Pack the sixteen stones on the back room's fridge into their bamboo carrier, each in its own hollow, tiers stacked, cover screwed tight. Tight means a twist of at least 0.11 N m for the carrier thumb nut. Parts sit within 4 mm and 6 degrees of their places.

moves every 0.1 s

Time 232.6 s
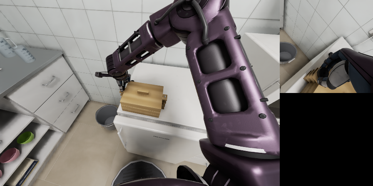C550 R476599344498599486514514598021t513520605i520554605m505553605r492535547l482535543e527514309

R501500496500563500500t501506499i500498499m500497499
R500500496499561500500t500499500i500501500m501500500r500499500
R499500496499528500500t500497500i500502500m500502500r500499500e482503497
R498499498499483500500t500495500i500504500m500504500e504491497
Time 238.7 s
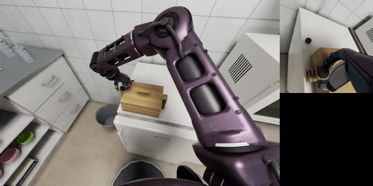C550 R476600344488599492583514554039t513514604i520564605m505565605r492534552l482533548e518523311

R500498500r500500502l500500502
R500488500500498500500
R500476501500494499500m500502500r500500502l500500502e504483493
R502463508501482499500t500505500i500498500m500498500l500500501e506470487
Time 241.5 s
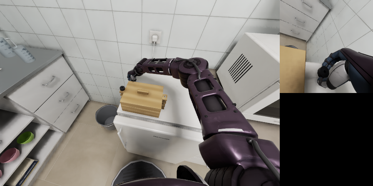C550 R486623381500600500433500574025t513520604i520559605m505557605r492534555l482533550e546555319

Rt500503500i500496500m500495500
Rt500499500i500496500m500501500
Ri500496500m500501500
Rt500503499i499500500m500498499
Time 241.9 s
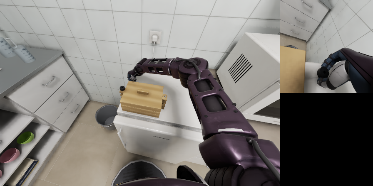C550 R486623381500600500433500574025t513518605i520555605m505557605r492534555l482533550e546555319

Rt501510498i499499499m500495498r500500499l500500499
Rm500495499r500500497l501500498
Rt500507499
Rt500507499i500497500l501500498
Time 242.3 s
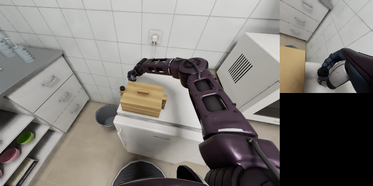C550 R486623381500600500433500574023t513521604i520557605m506556605r492534552l483533548e546555319

Rt500508498i500496499m500495498r500500498l500500498
Rr500500498
Rt501509498m499494498r500500498l500500498
Rr500500498
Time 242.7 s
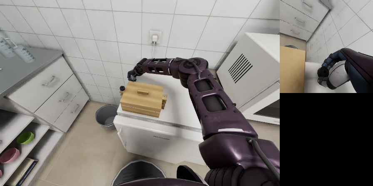C550 R486623381500600500433500574022t513521604i520556605m505555605r492534550l482533546e546555319

Rr500500498l501501498
Rt501510498
R499497498i499496499r499501498l500501498
R501487497501498500500e505489500
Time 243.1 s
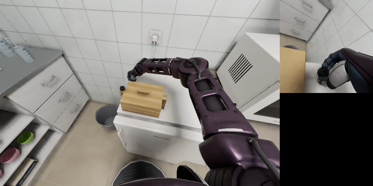C550 R486623381500600500433500574022t513521604i520556605m505555605r492534548l482534544e546555319

R504475494501494500500e512483500
R511463486500486500500
R518457478499478500500t500510498r500501499l500501499
R526457470500471500500t500511497i500495499m500494498
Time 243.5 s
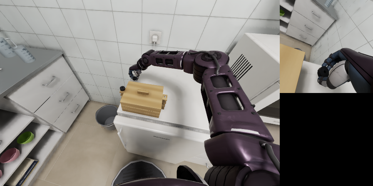C550 R492609375500600501419500558022t513521604i520556605m505555605r491535547l482535543e555549318

R530463465500467500500t500512497r500501500
R533468461499462499500r500501500
R535473460499460499500i499495499e534498485
R536478458499459500500
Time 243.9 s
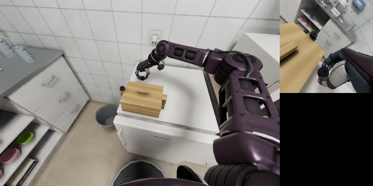C550 R505596360501600501401500511021t512522604i520556605m505555605r492536547l482535543e572547312

R538481456499458500500
R539486455499460500500
R539491456499462500500e523494485
R538498456499466499500e522485483
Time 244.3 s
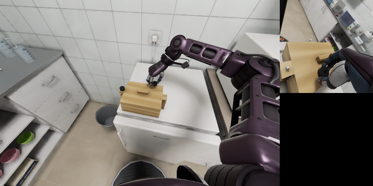C550 R521592343499600502409500458021t512522604i520556605m505555605r492536547l482535543e583547306

R536504459499471499500e520483483
R529509466498480499500e517491485
R520510476498487499500e512495489
R510507487e506497494
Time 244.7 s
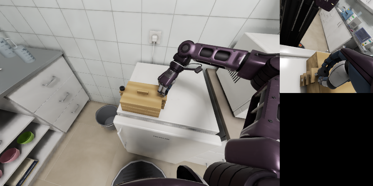C550 R532595331500600501423500436021t512522604i520556605m505555605r492536547l482535543e590542300

hold
R499500499500499500500
hold
R499500499500500500500
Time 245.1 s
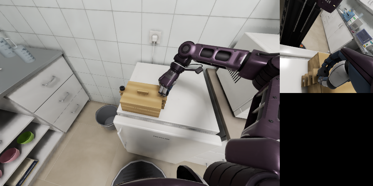C550 R532595331500600500423500436021t512522604i520556605m505555605r492536547l482535543e590541299

hold
R499501500
R499503500
R499505500
R499505499
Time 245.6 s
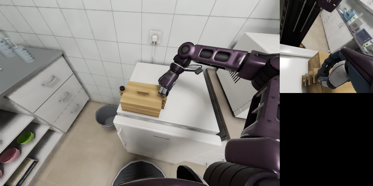C550 R532596331500600500423500436021t512522604i520556605m505555605r492536547l482535543e590542299

R499505499
R499504499
R499504499
R499504499
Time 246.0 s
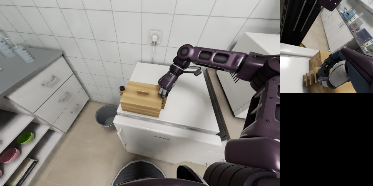C550 R532598331500600500423500436021t512522604i520556605m505555605r492536547l482535543e590543300

R499502499
hold
hold
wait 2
R498499499500522500500t502513497i499493498m500492497
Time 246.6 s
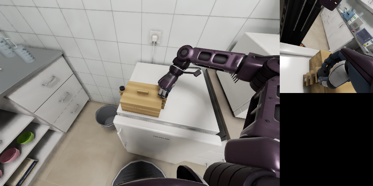C550 R532599331500600500423500436021t512522604i520556605m505555605r492536547l482535543e590543300

R497498499500545500500t502514496e525497474
R497498499500557500500
R496497499501557500500t501515496
R496497500501554501500
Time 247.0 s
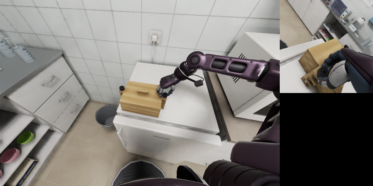C550 R531599331501600500401501490021t513521604i520555605m505553605r492536547l482535543e600542289

R497497501501550501500i499495499
R497497502500547501500
R498497503500547500500e506504492
R499497503500548500500e503509498
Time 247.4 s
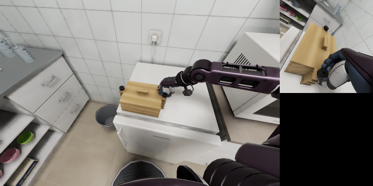C550 R531598332500600499417501555021t512519605i520553605m505552605r492536547l482535543e604542283

R500498502501552500500m500496498
R501498501501556499500t502511498i499498499m500497499
R500499500501559499500t500502500i500499500m500499500
R500499500501546499500t500498500i500501500m500501500e476483529
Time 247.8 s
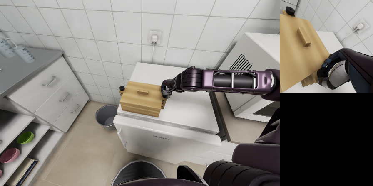C550 R532599332500600499485501599022t511520605i520555605m505554605r492536547l482535543e600544289

R499498500499507499500t500496500i500503500m500503500
R499497501496469498500t501494500i500507500m500508500r500500501l500500501e512493483
R499498501495449498500t502495499m500509499r500500503l500499503
R498498501496444497500t501499500m500506500r500499503
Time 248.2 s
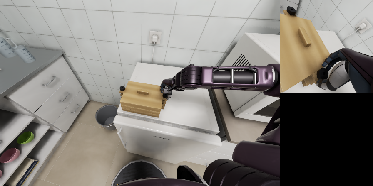C550 R532598332502600495465506593034t512514605i520560605m505561605r492536548l481535544e601540287

R497499500496443497500t501502500i500502500r500498505l501498504
R496499500496444496500r500500503l500499502
R496499499497445496500r500500503
R497500497498444496500r500500502l500500501e487497517
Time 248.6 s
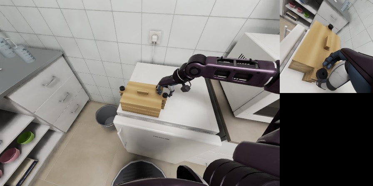C550 R531598332512599495410513542034t513516605i520562605m505563605r492535552l482533547e600540288

R499501496500444497500m501500500
R500500497500443499500r500500502l501500501
R500501497500444500500l500500501e481501521
R500501498500444500500t500505500i500496500m500495500r500499501l500500502
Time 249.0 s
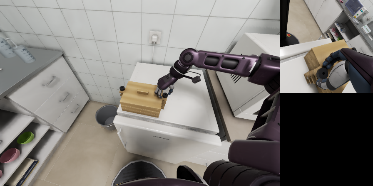C550 R531598331514599505407515467034t513516605i520562605m506563605r492534555l482533548e594541296

R501501498500445499500e474491522
R502501499500450499500t500505500i500496500m500495500e474484519
R501500499500469500500t499500500i500496500m500495500
R500500499t499499500i500496500m500495500
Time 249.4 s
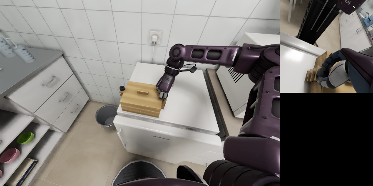C550 R532599331508599512445515418025t513519605i520558605m506557605r492533555l482533550e585536303

Ri500496500m500495500
Rt500503500i499500500m500499500
Rt501509498i499498499m500497498
Rt501515496i499495498m500494497r500500498l501500498
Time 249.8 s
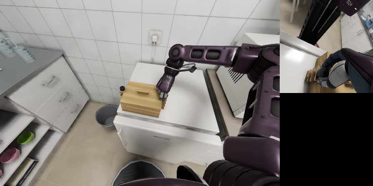C550 R532599331508599512446515417023t513520605i519556605m505555605r492533555l482533550e585537303

Rt501516496i500493498m499493497
Rt501514496m499492497r500500497
R499500499501507499500i499492498l501500498
R498499499501528499500r500500498e512496489
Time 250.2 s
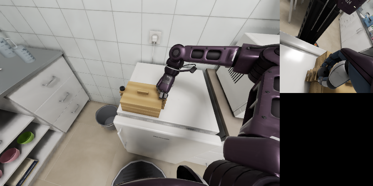C550 R532599331510599512441516421021t512521604i520555605m505555605r492533552l483533547e585537303

R497499500500549500500r500500498l500500498
R496499500500560501500
R496498501500561500500r500500498l500500498e526503475
R497498501500561500500e524507476
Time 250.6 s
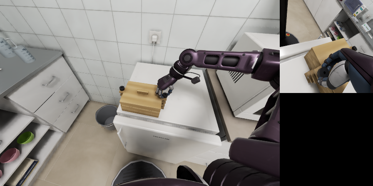C550 R531599331516599502402516489022t512520604i520555605m505554605r492533550l482533545e593536295

R497498502501562500500
R498498503501559501500t501516496i499495499m500494498r500501498l500501499
R499498503500557501500e508502490
R500498503500557500500
